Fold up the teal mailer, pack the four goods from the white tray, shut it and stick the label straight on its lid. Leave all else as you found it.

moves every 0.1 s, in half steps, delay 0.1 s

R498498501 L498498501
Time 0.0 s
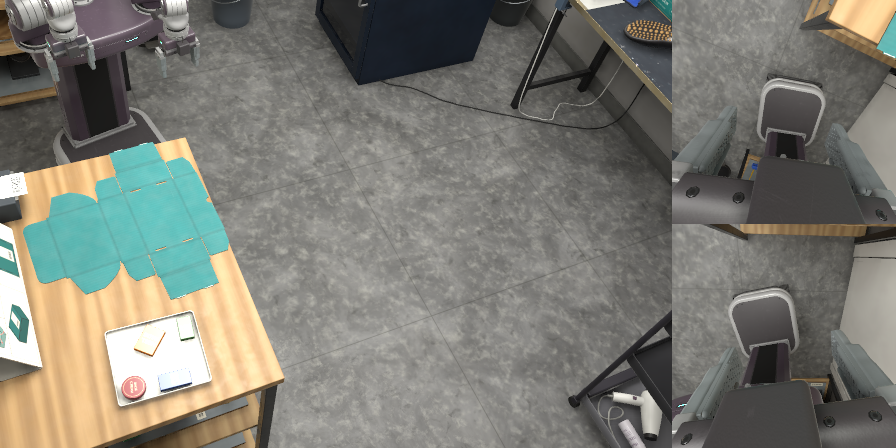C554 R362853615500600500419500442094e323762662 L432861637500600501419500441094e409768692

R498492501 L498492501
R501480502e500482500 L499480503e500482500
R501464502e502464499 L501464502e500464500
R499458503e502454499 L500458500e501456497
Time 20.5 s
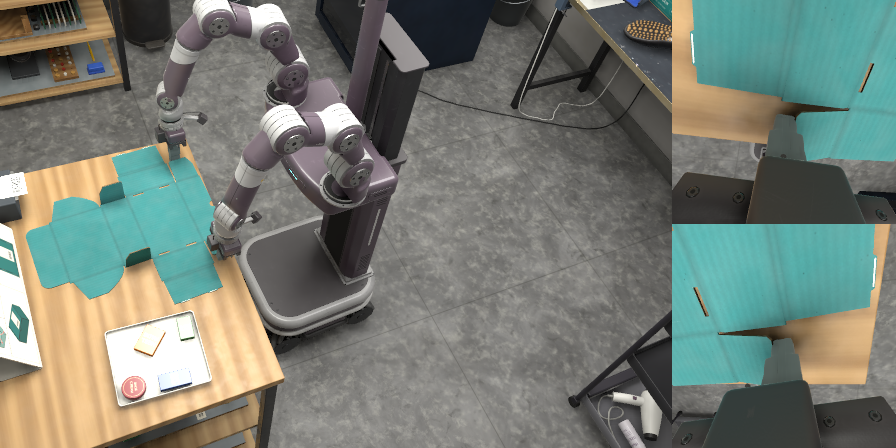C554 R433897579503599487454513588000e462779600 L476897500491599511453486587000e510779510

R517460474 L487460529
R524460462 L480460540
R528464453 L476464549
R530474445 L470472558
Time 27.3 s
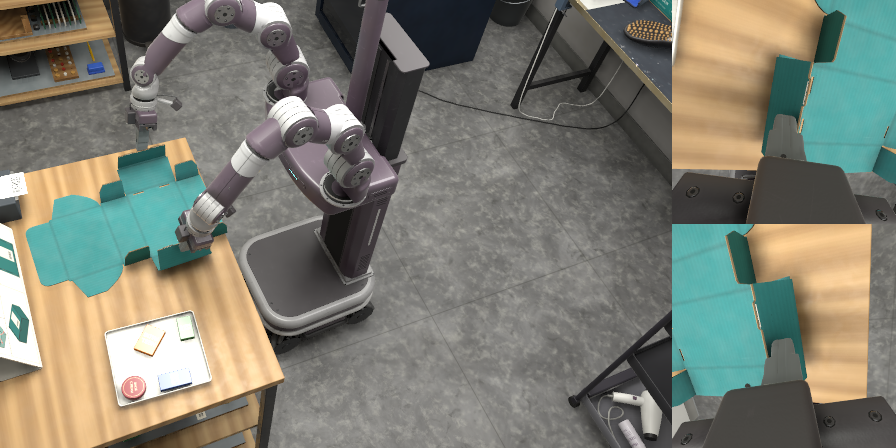C554 R414874566492594467455526586000e466772604 L453874492469594512455474586000e514772510

R530484445491500496500 L471484557509500506500
R510460482493502504500 L491460520500498507500
R494434513498498513512 L515434491490496506516
R503450505505474516500 L551460511480500491500
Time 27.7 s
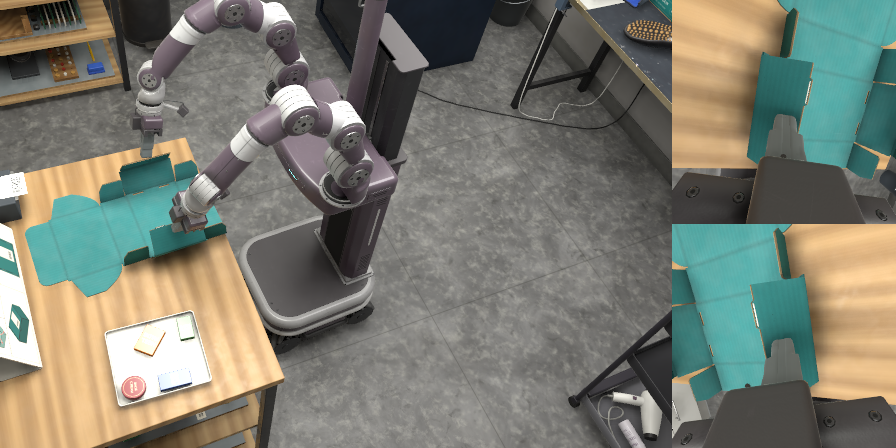C554 R418867558489592463456529585000e471769601 L448867499464593513456471585000e515769516

R522488478510448513524 L575508550478502471530
R526512458512434509500 L580540566479502466500
R526518454512430509536 L579550565485502467500
R529516455513430511500 L581560561492504472500
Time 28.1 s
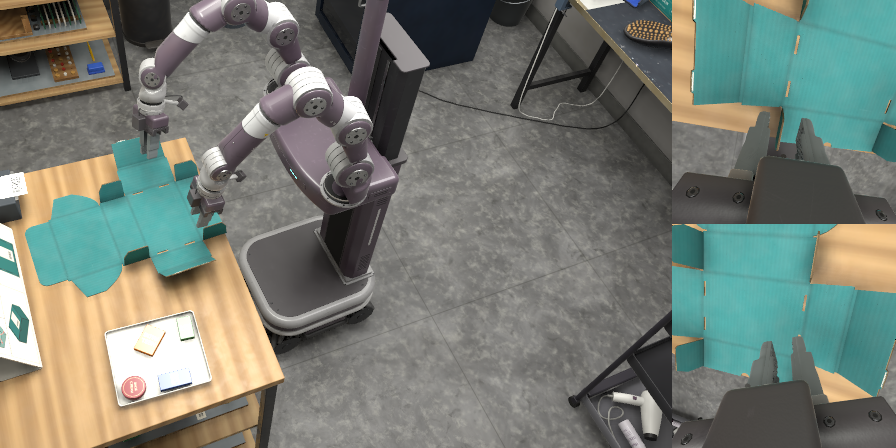C554 R422865553495594467426518564033e474767600 L463869509481598499453492588030e521764524

R530512456513432511512 L577562554498502478500
R530512456513432511500 L550540533501500486500
R528514457512432509512 L521514511
R526516458512432509500
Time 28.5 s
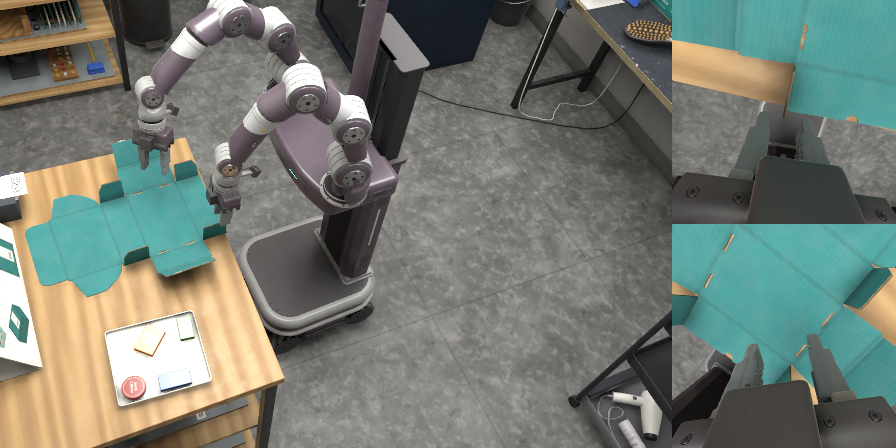C554 R427868543502597476403507521060e472771593 L475879518494600497454500589030e519765528

R526514458512432509512
R525518459512436509500 L501498502
R522526463511440510504
R518544472508452509500
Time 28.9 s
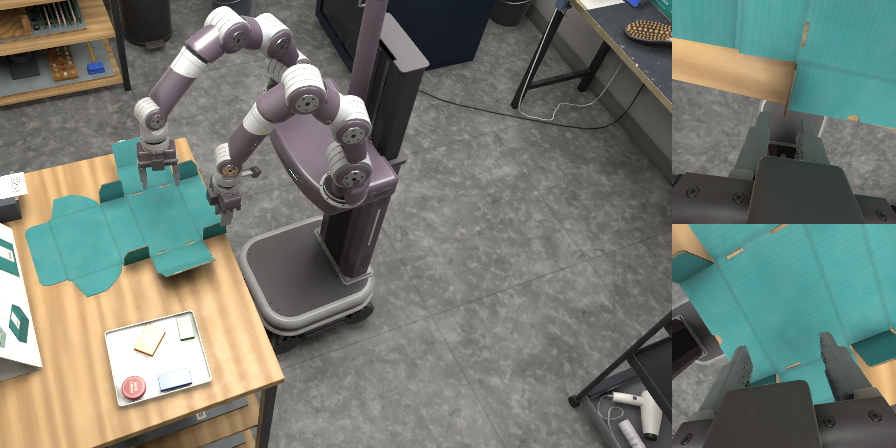C554 R432872534505599487404502474076e472776584 L475879518494600497454500589030e519765528

R514562480506468506500
R507580489504484502500e480540463 Le499502498
R502586496500494500500
R501578502
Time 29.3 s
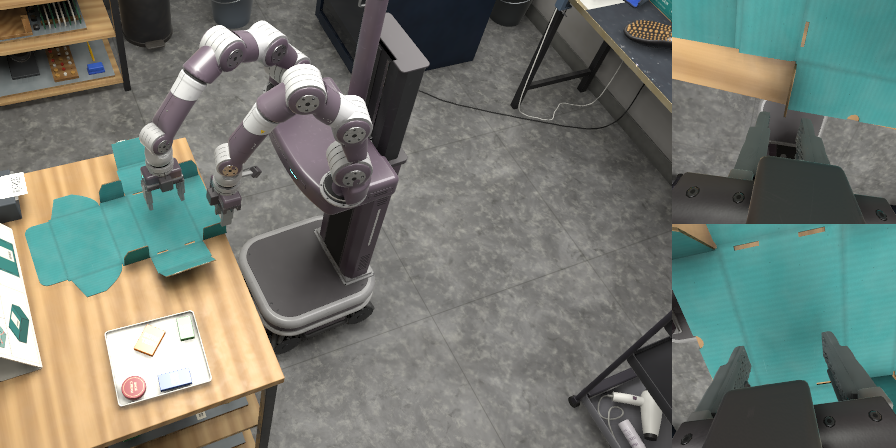C554 R435886530504600493411500454076e470783576 L475879518494600497454500589030e519765528

R501560502
R501542502
R501530502
R501522502
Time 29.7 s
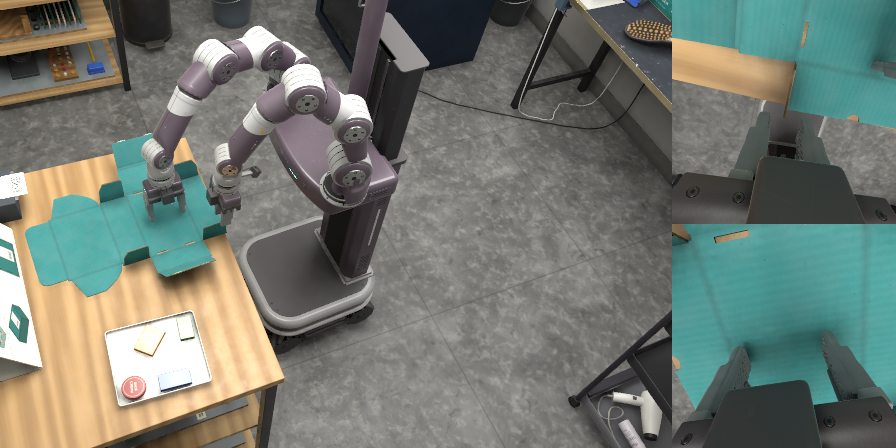C554 R435899530504600492411500454076e466791572 L475879518494600497454500589030e519765528

R501518502
R501516502
R501516502500500500500
hold
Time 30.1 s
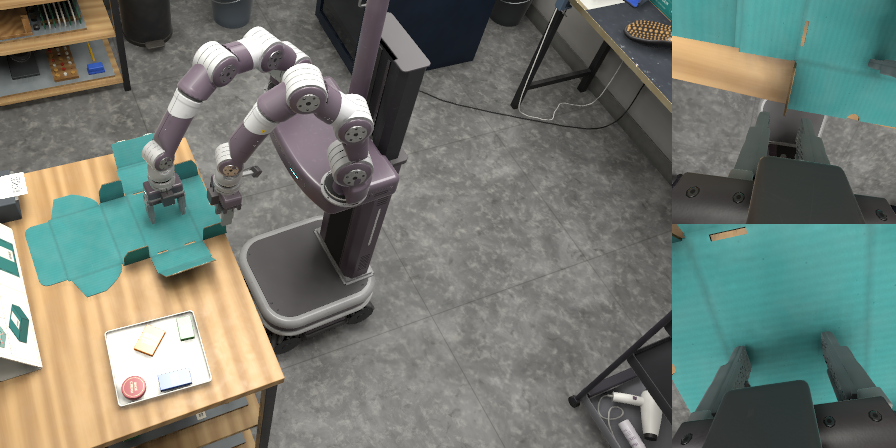C554 R435900530504600492411500454076e465793571 L475879518494600497454500589030e518765528

hold
hold
hold
L497500499
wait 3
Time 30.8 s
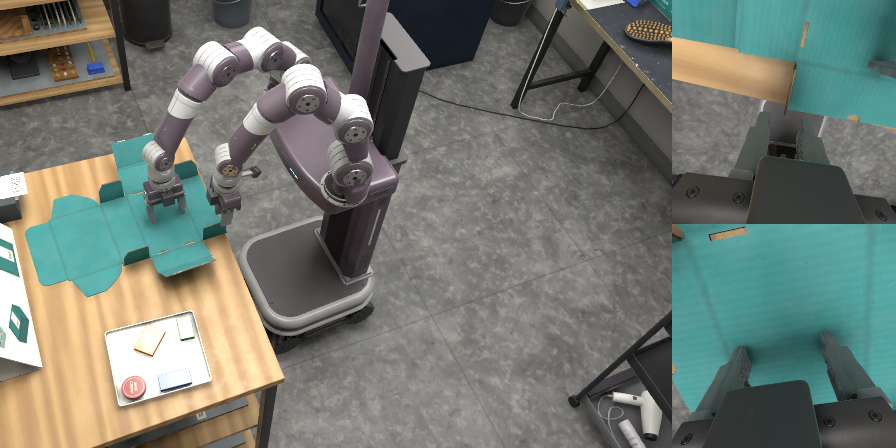C554 R435900530504600493411500454076e465793571 L475879518494600497454500589030e518765528

L499518503
L499538503501502497500
L499550503502502496500
L499546503502502496497
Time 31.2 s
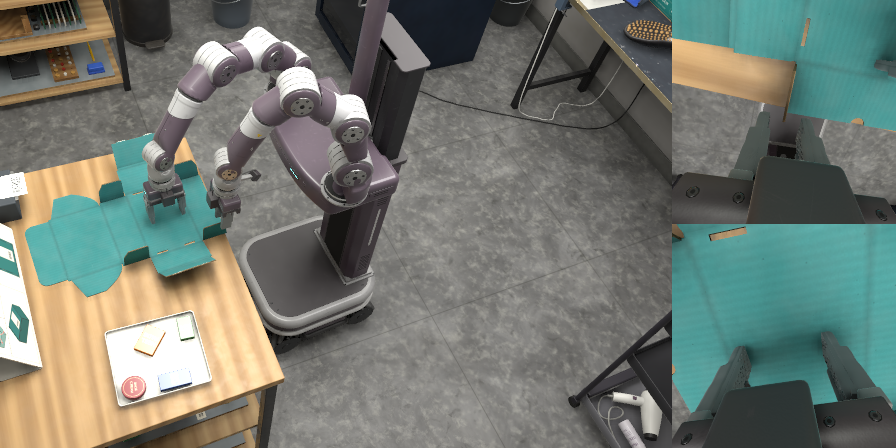C554 R435900530504600493411500454076e465793571 L475884518496600498455500589030e515767528

L499528505
L497508507502500499497
hold
L498498501500500500497
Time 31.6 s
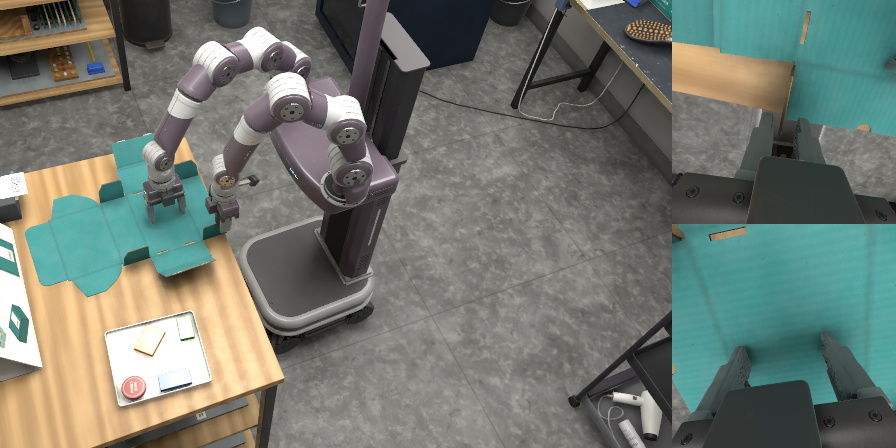C554 R435900530504600493411500454076e466793571 L475889519497600499455499589024e510771527

hold
L498500501500500500497
hold
L498500501500500500497
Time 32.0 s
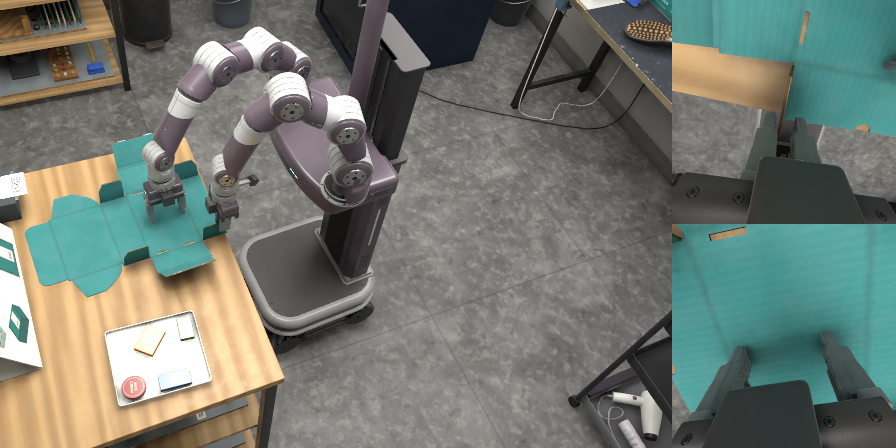C554 R435900530504600493411500454076e465793571 L475889519497600499455500589018e510771527

hold
L500500500500500500497
hold
L500498500500500500497
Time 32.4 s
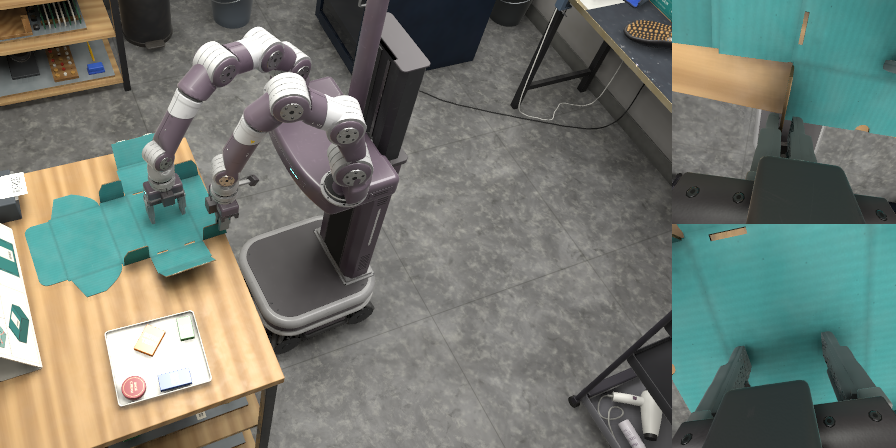C554 R435900530504600493411500454076e465793571 L475889519497600499455499589012e510772527

hold
L498500501500500500497
hold
L500500500
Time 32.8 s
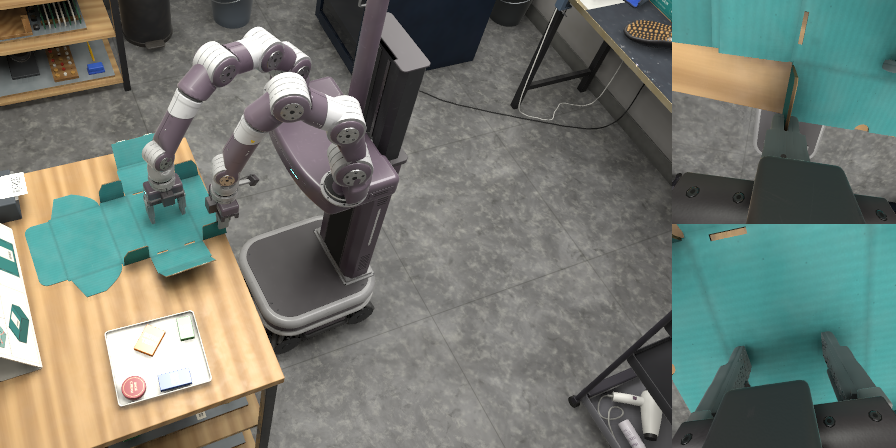C554 R435900530504600493411500454076e465793571 L475889519497600499455499589003e510771527

hold
L500500500499500498497
hold
L498500501
L498500501500500500506
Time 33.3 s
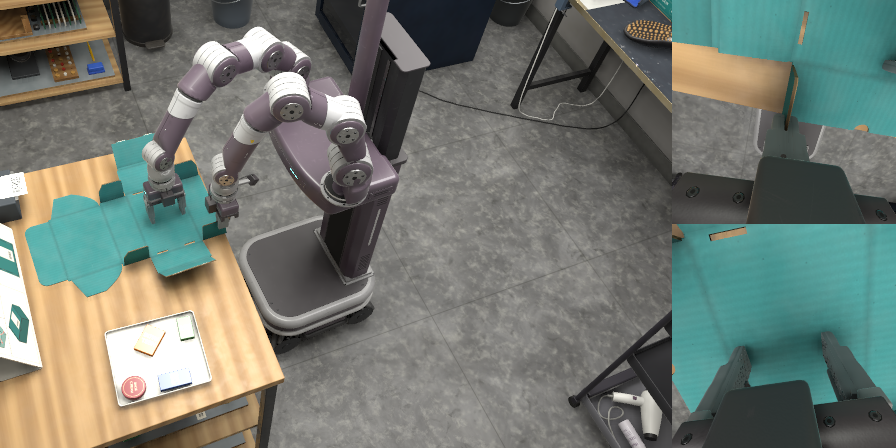C554 R435900530504600493411500454076e465793571 L474889519497600499454500589002e510771527

L492492498
L480478491499500503500
L467468485497500507506
L460466480496500509506
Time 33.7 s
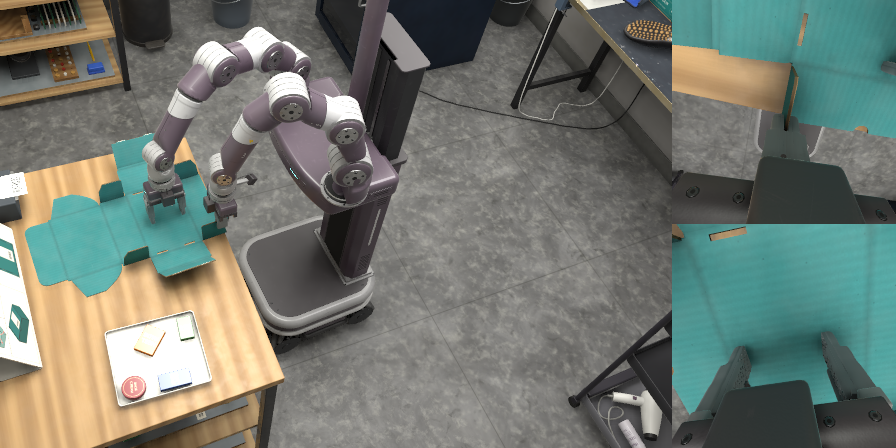C554 R435900530504600493411500454076e466793571 L473888519498600499454500589003e510771527

L455470480496500509500
L453476480496500509500
L450482479496498509500
L449490477496498509500
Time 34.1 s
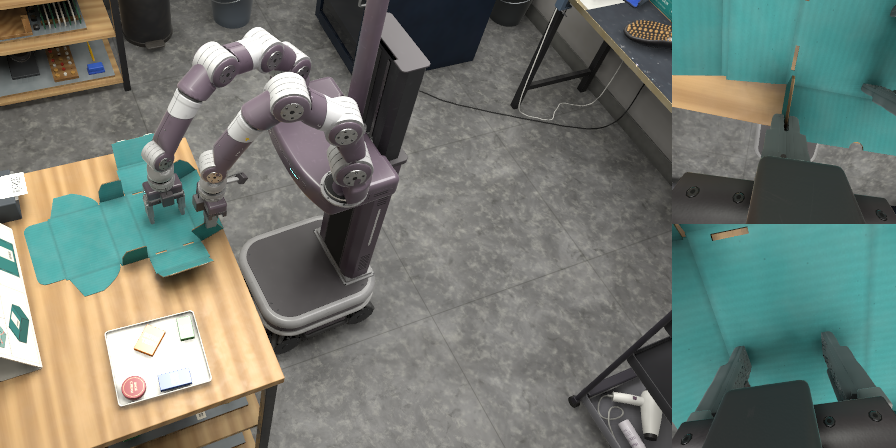C554 R434900530504600493411500454075e465793571 L466883515495600497455500590003e510771526

L448498476496498509500
L448508476496498509500
L452516478495498510500
L458524481496498509500
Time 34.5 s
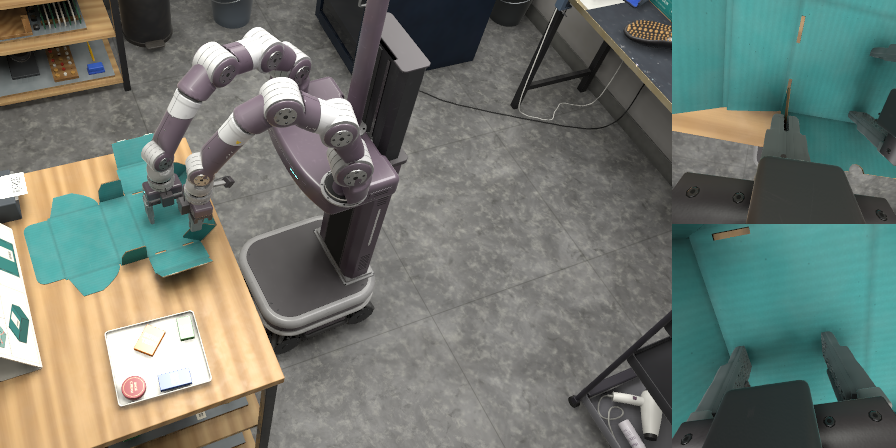C554 R434900530504600492411500454075e465793571 L456882510492600496456500590003e506773524

L465530484497498507500
L471534487497498507500
L480532491
L492522498
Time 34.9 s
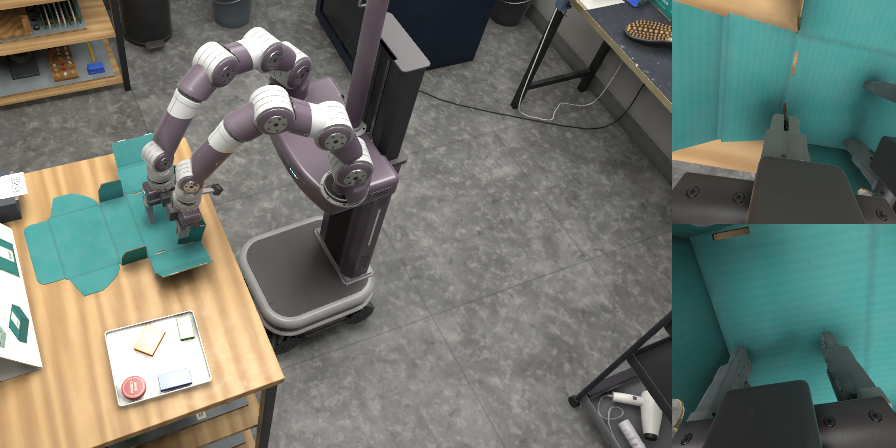C554 R434900530504600492411500454075e465793571 L448887506487599494455500589003e500779522

hold
hold
hold
L504504502500500500526
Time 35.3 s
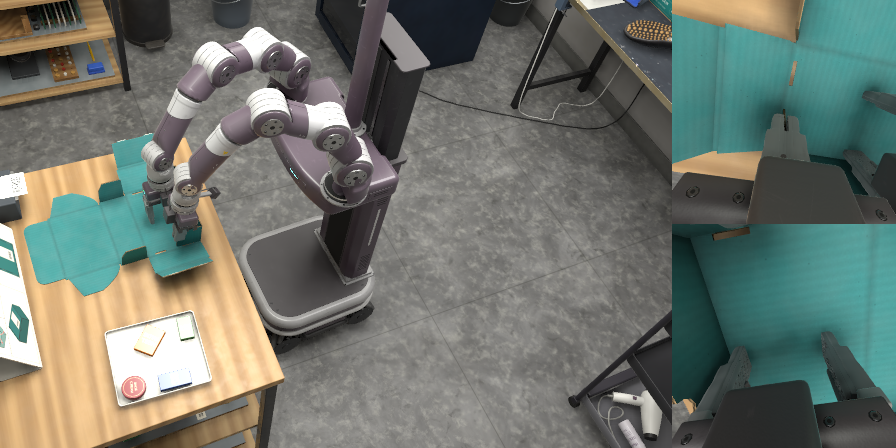C554 R434900530504600492411500454075e465793571 L447888505486599493455500589003e500779522

L501494502
L479462489
L459434475499500503500
L436438464498500504500
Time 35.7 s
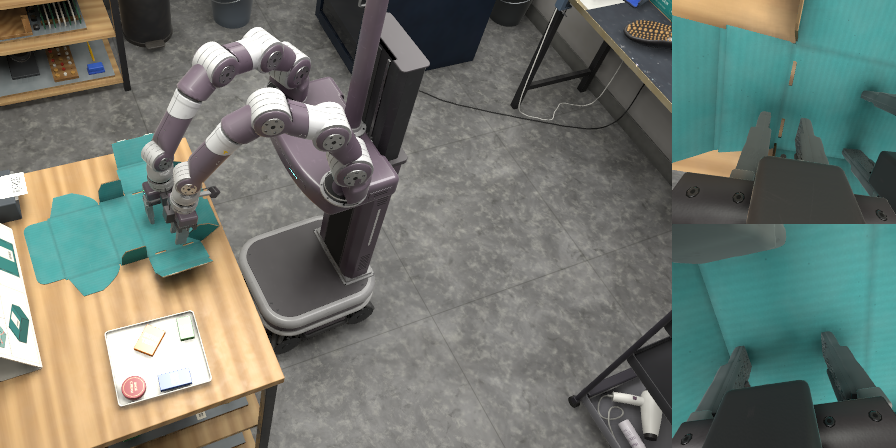C554 R434900530504600492411500454075e465793571 L446885505486599493455500589029e500779522

L419460455498502504500
L410488452
L410508452
L419530458499502498500
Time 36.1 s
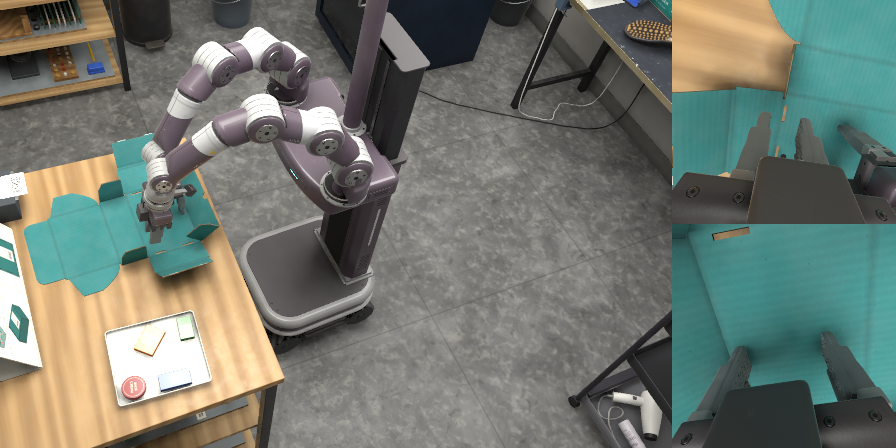C554 R434900530504600492411500454075e465793571 L430877496484598493456500590029e495783518

L434544468501502497500
L457554479
L475556489500500500497
L487536498
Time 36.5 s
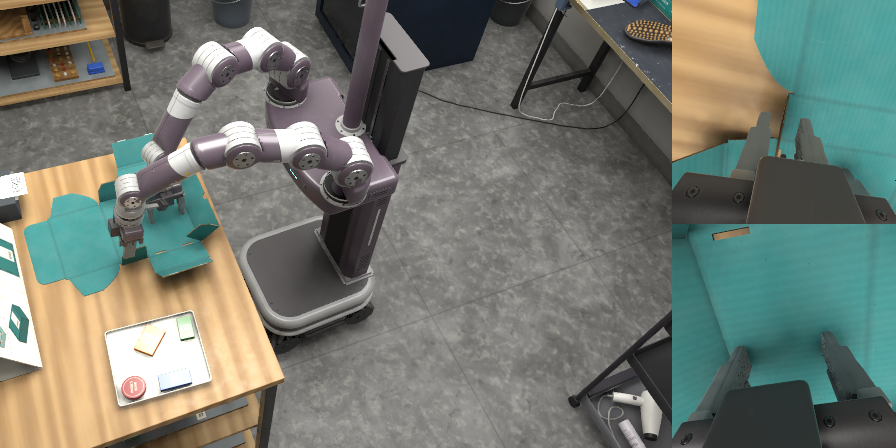C554 R434900530504600492411500454075e466792571 L416886489487599494457500590029e483803513

L493514504
L498500504499500503497
hold
L501500502500500500497
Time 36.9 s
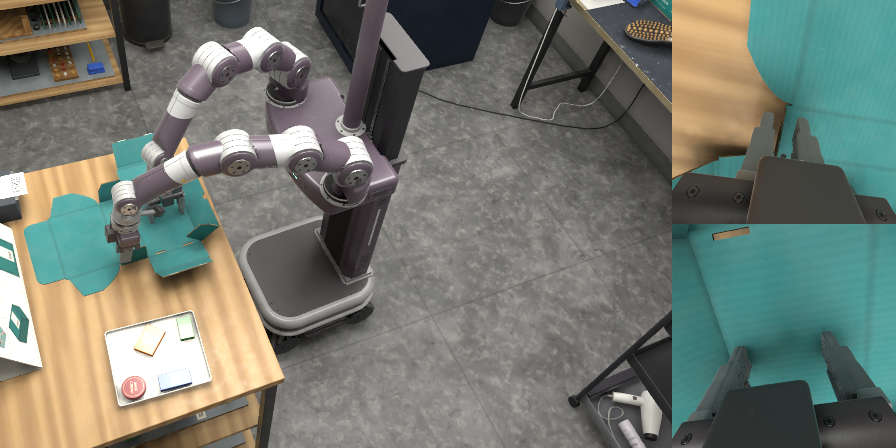C554 R434900530504600492411500454075e466792571 L414889489486599494457500590023e483805513

hold
L501500502500500500497
L501500502
L501500502500500500497
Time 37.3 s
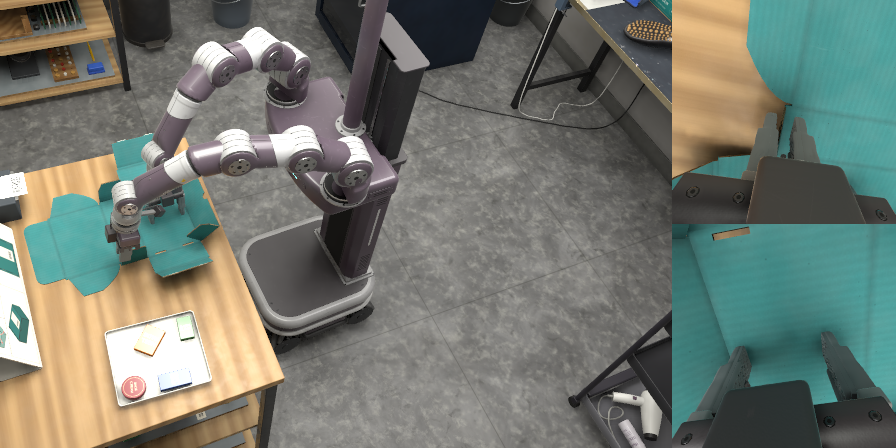C554 R434900530504600492411500454075e465792571 L414889489486599494457500590017e483805513

hold
L501498502500500500497
hold
L500498500500500500497
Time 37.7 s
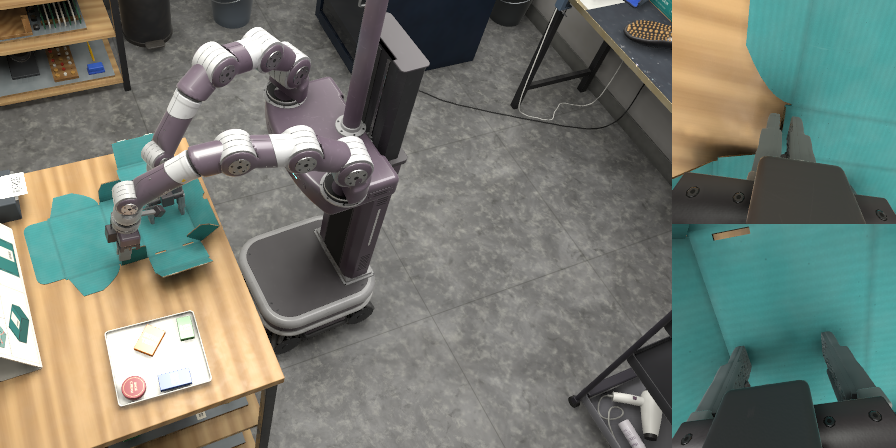C554 R434900530504600492411500454075e465792571 L414889489486599494457500590011e483805513

L500500500
L501500502500500500497
hold
hold
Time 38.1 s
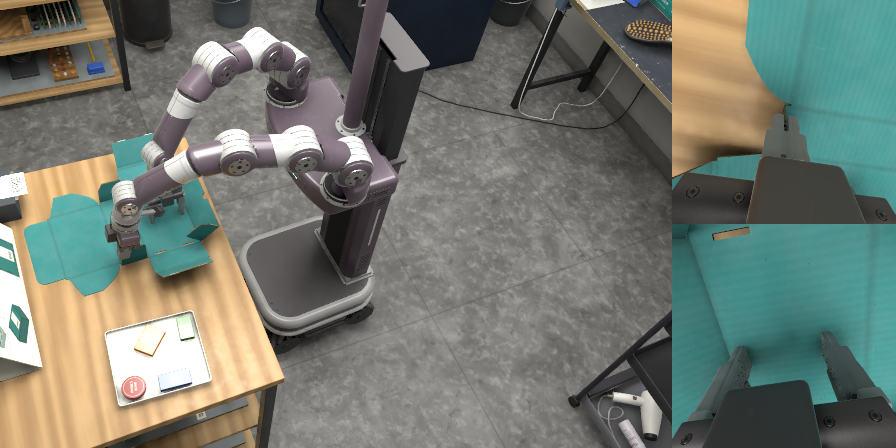C554 R434900530504600492411500454075e466792571 L414889489486599494457500590002e483805513

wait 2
L501500502500500500506
hold
L502498503
L512486509
L525472515498500501500
L539466521500500500506
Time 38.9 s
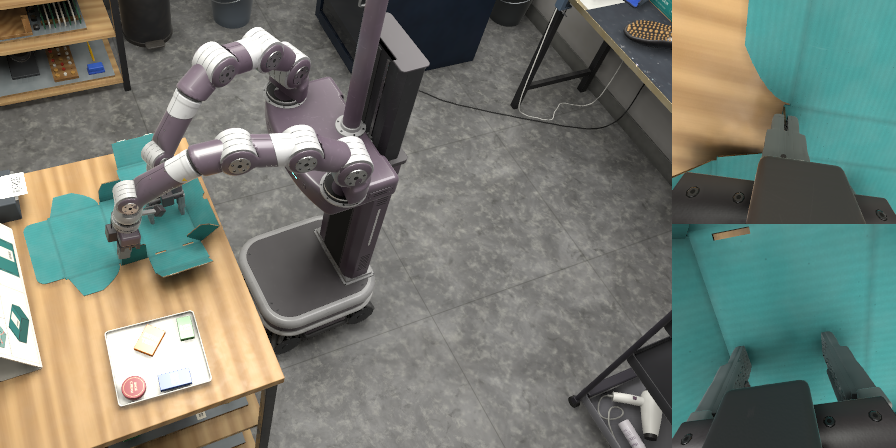C554 R434900530504600493411500454075e466792571 L415888490485599493457500590003e485800514

L541466522502500499506
R503516505 L542472523501502497500
L543478525
L547486528500502500500
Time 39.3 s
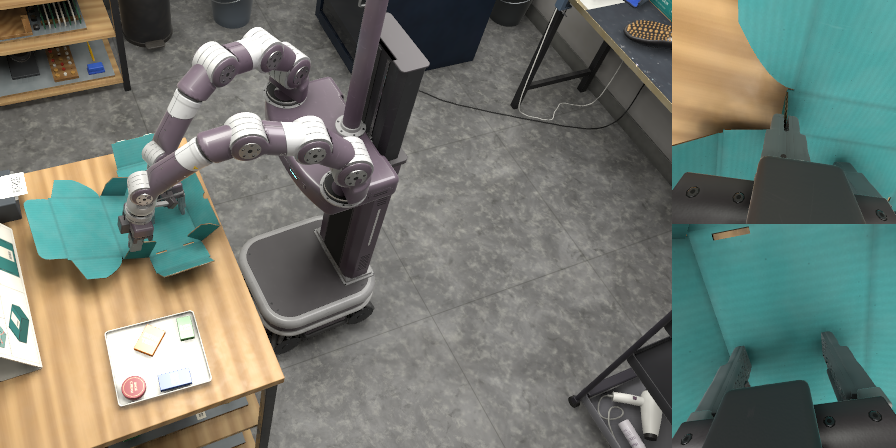C554 R434900530504600493412500453076e466792571 L422884493484598492456500590003e489792516

L547492528
L547502528
L545510529501502497500
L544520527501502497500
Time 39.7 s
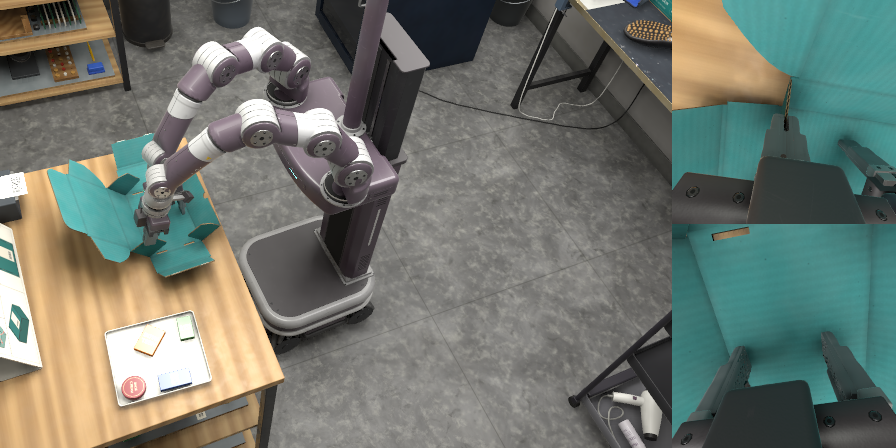C554 R435900530504600493412500453076e466792571 L431882497481598491456500590003e495784519

L541526525
L534532521502502496500
L528534518501502497500
L517526513
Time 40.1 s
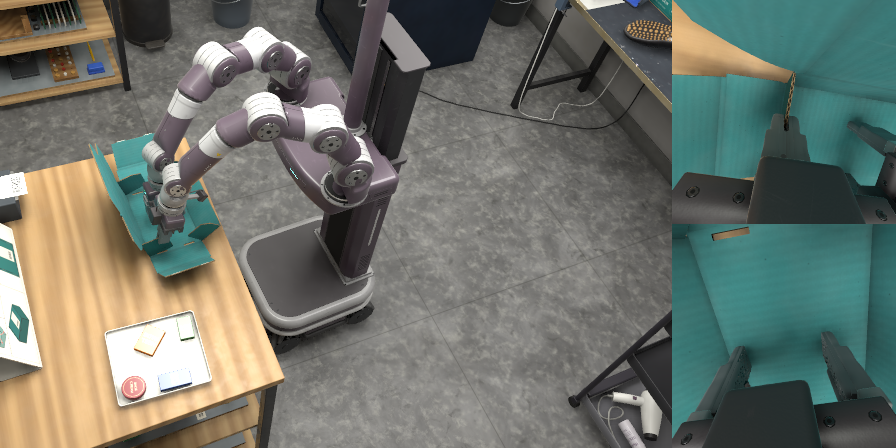C554 R435900530504600493412500453076e465793571 L439886501480598490455500589003e498782521

hold
hold
hold
R500476507500504500500 L501508502
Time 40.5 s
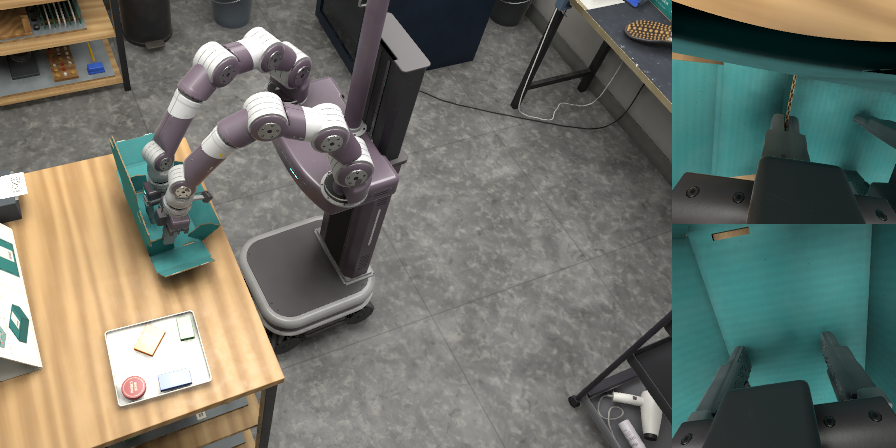C554 R435900530504600492412500453076e465793571 L441888502481598490456500590003e498782521

R498438513499506503504
R501412521500506507500
R513414537501504509505
R520428553503502512500
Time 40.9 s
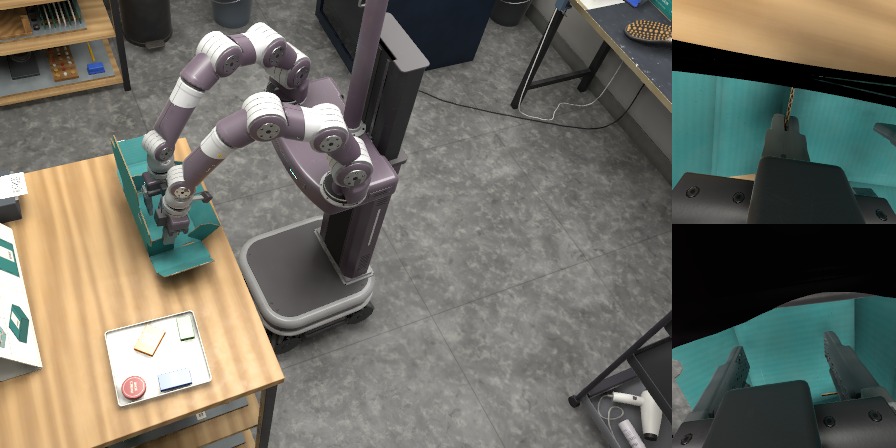C554 R435887534501600493410497456085e471781577 L441888502482598491456500590003e498782521

R521444569504502514506
R514464581504500514500
R502480588503500510504
R486500593501500506500
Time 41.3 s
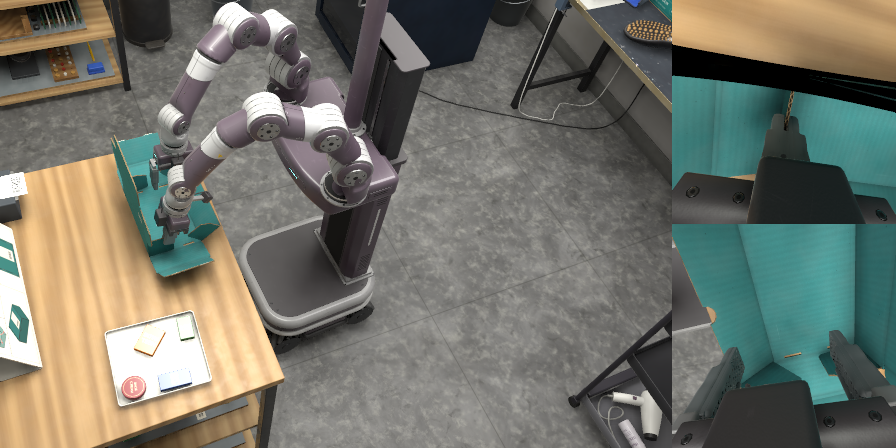C554 R438877548491599494411489456094e478770588 L441888502481598491456500590003e498782521

R475516586
R477522554
R479520515
R473508491503502498500
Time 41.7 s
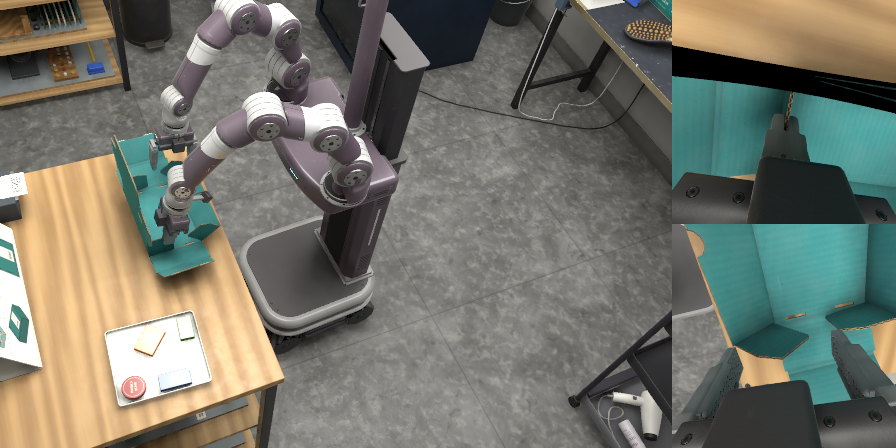C554 R434880561489599494411488456094e476769593 L441888502482598491456500590003e498782521

R463496481
R457492479502500496500
R457500479502500496483
R460510480501500497500
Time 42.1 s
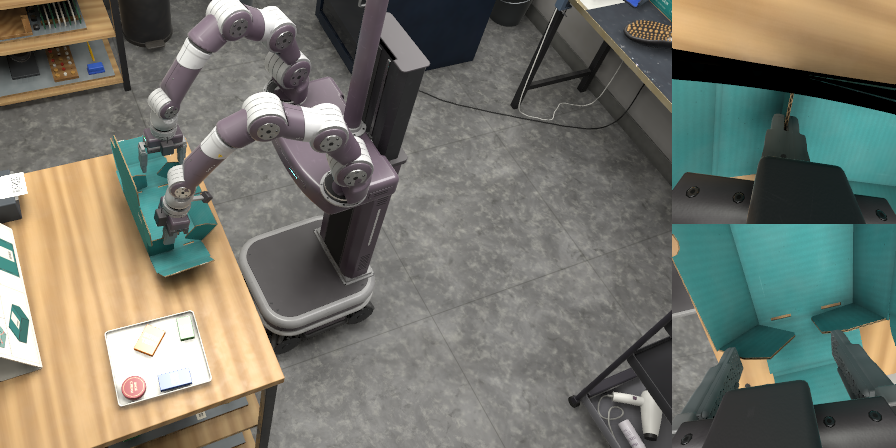C554 R427880558492600496410491456094e471773591 L441888502481598491456500590003e498782521

R465518481502500499477
R475524485502500499500
R483526487
R492522491501500497500
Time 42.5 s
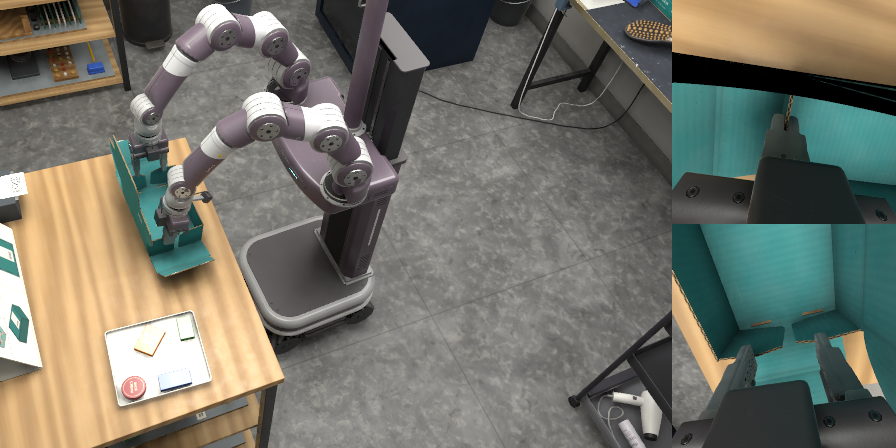C554 R419882554495600498410495456062e464779586 L441888502481598491456500590003e498782521

R503518493501500495500
hold
hold
hold
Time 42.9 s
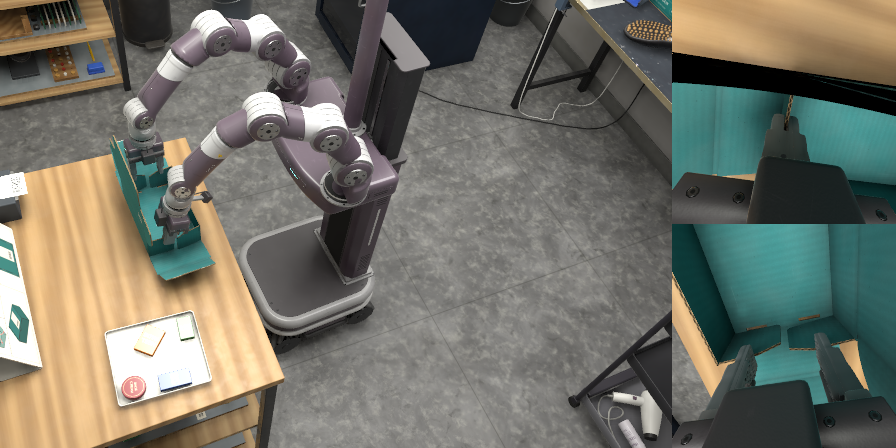C554 R418883553499600500411499455063e463781585 L441888502481598491456500590003e498782521

R502518499 L501498502502502499522
R502522499 L502488499
L500454493501500502500
R504522500 L505426485502500503500
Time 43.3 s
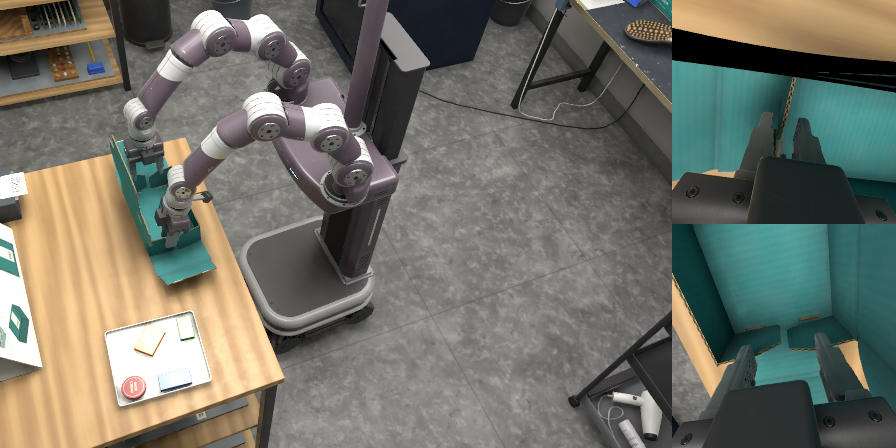C554 R418883553498600499410498455063e463781585 L441888502482598492457500590025e498781521

L515426467506500506500
L524442448510500508496
L533464426513498513500
L539480413515498517497
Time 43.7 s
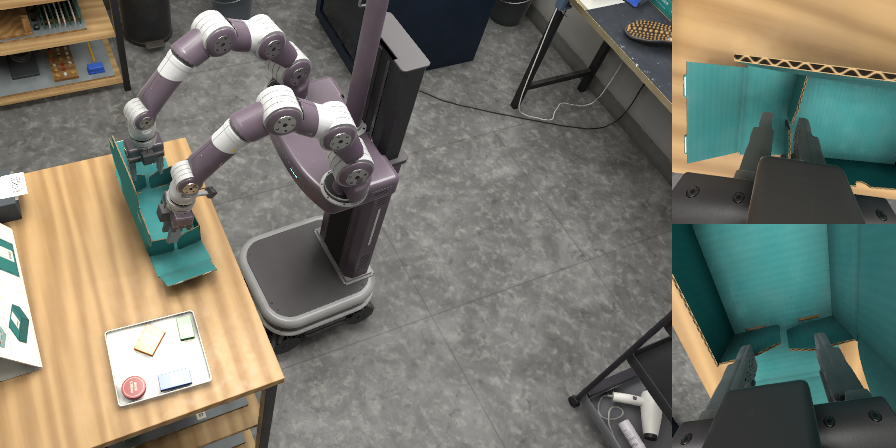C554 R418883553498600499410498455063e463781585 L444874496477597495457494590021e507774518

L540492408519498519500
L536500406520500521497
L534506405523498523500
L531510411522498522497
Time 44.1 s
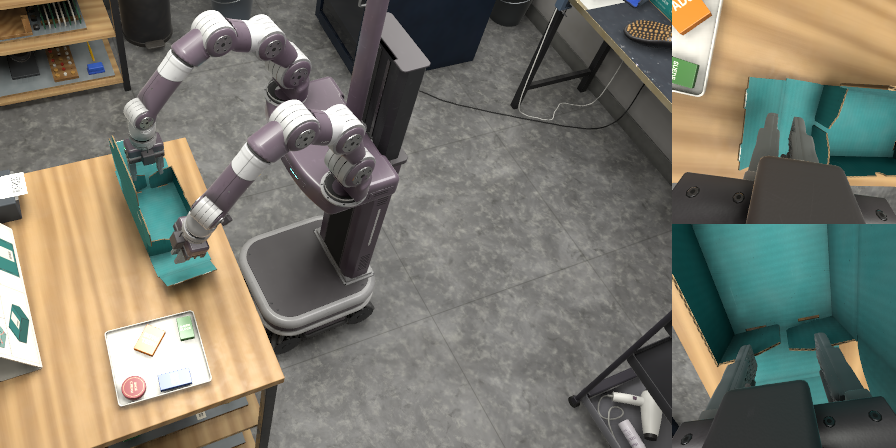C554 R418883553498600499410498455063e463781585 L453872475462592510458474587015e516775502

L517506443514498515500
L505504481504500507497
L498500501
L498498504497500499497
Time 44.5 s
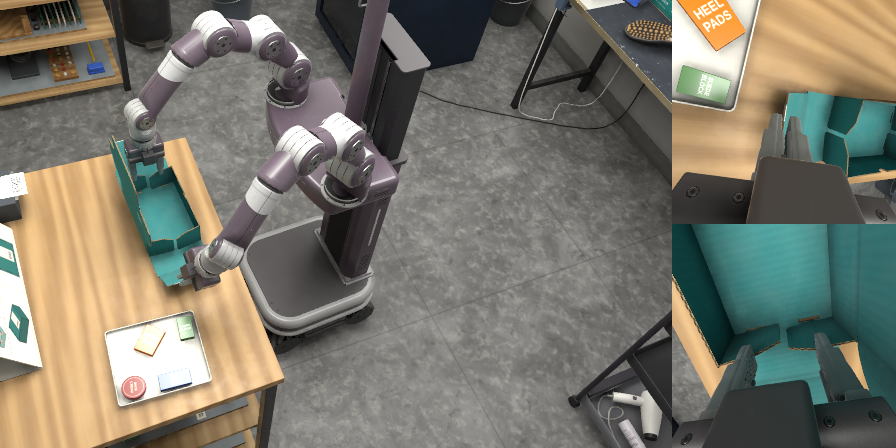C554 R418883553498600499410498456063e463781585 L456873465454587518460462583007e518779495

hold
hold
L500544493508498505500
L501588486512498509500
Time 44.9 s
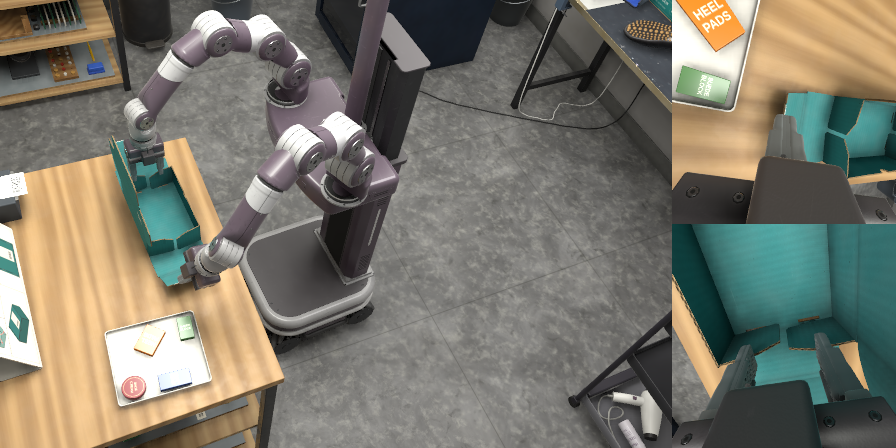C554 R418883553498600499410498456063e463781585 L456873465454587517460463584000e518779496

L497604488511498510500
L495588499508498509500
L489560516
L485530530
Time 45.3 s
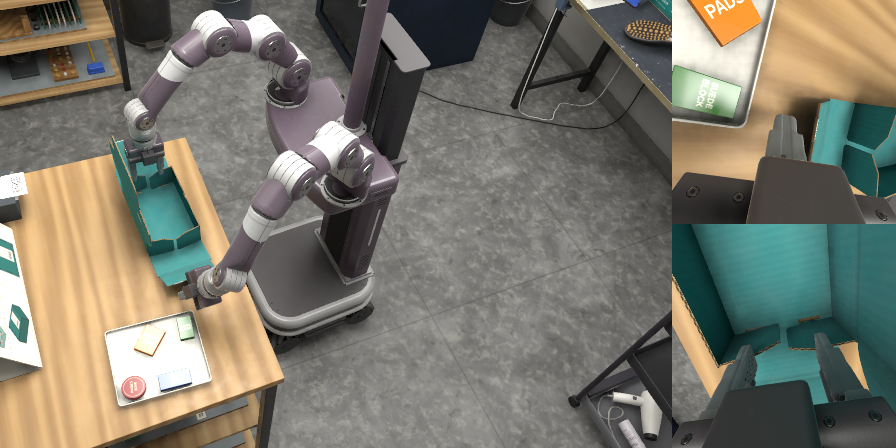C554 R418883553498600499410498456063e463781585 L455891463448582523462454580000e514792487

L482494539
L480466545
L479448543
L478442541
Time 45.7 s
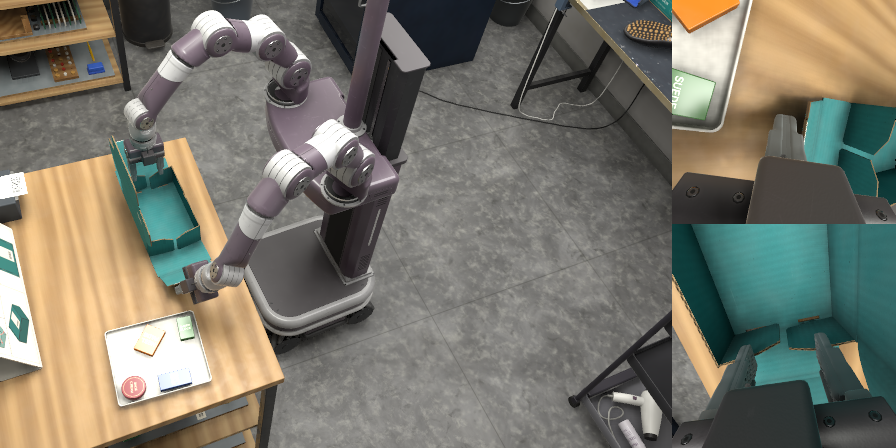C554 R418883553498600499410498456063e463781585 L452892470448582523462453580000e512791490

L478440544501502497500
L477442547501502495508
L474448553501502495500
L470458558500504496520
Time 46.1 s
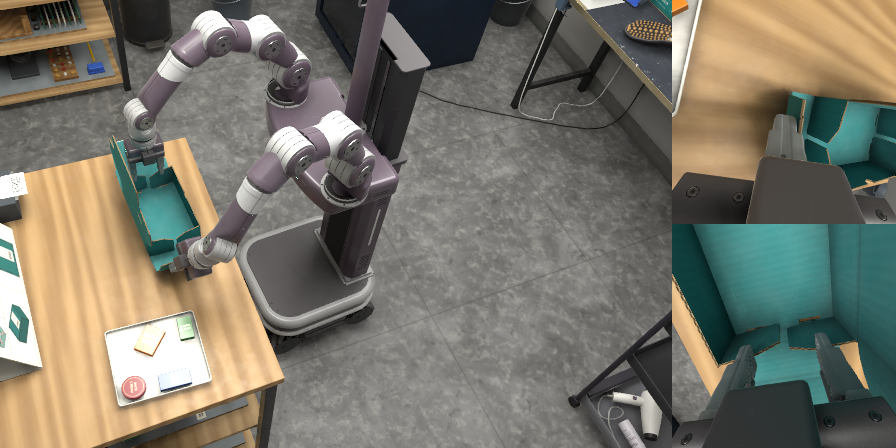C554 R419883553498600500410498456062e463781585 L448879479449583523461454580005e513782499

L467472562500504496500
L469486561501502495524
L473502556503502498500
L477514547504502500520
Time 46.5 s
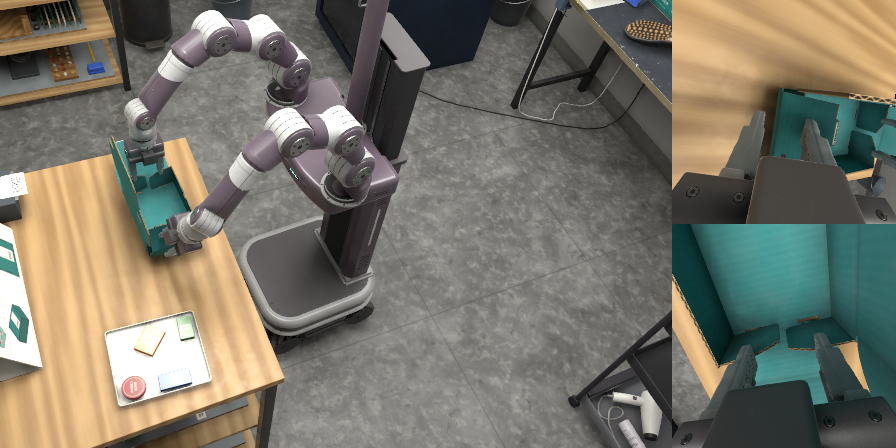C554 R418883553497600499410497456062e463781585 L442873491453585524461456581049e511777507

L485526530507502500500
L490532515508500502511
L495534508507500503500
L497530507501500502470
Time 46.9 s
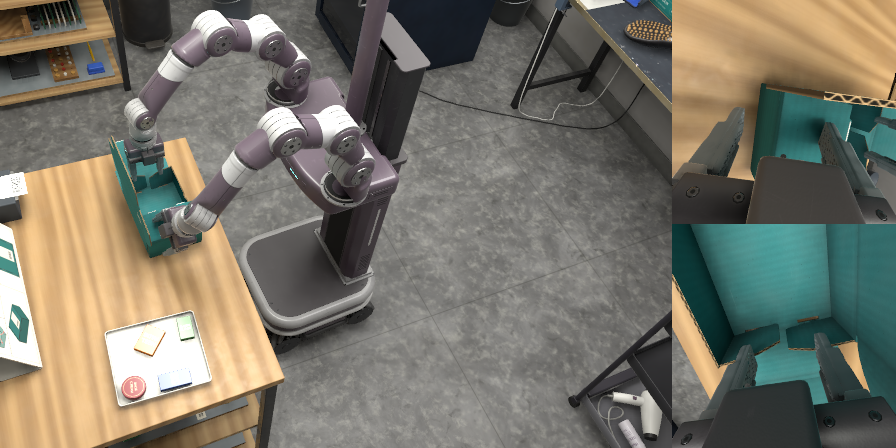C554 R418883553497600499410497456062e463781585 L438879498452583528462451579080e507782507

L496522512493502497500
L491512517488502491472
L493504519477502486500
L493502516468500482500
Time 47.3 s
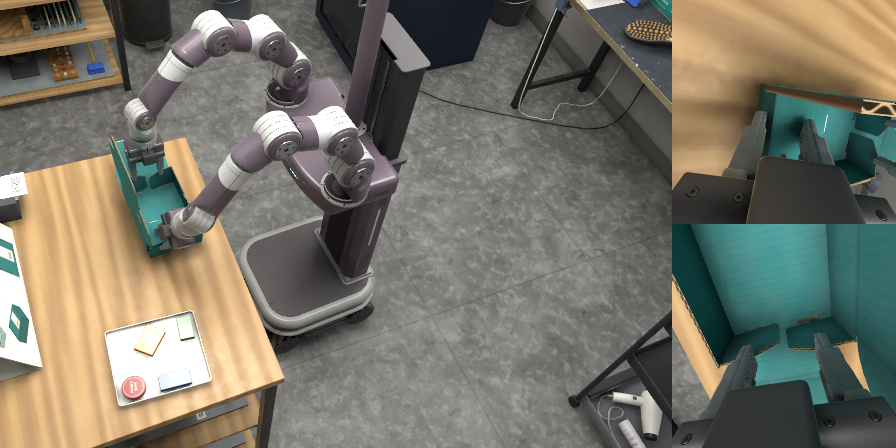C554 R418883553497600499410497456062e463781585 L437882501456586524461457581032e504782511

L496504509461500482500
L500506504460498484500
L502510499463498492500
L501512497466498502500
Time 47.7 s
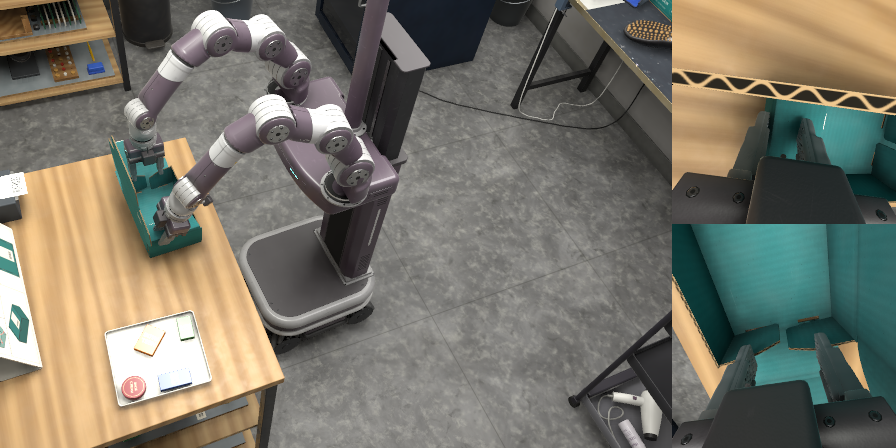C554 R418883553498600499410497456062e463781585 L437883502465594502457482588032e501778517

L498512497475498508500
L497512502484500512500
L498514501488500512500
L498516501488500512500
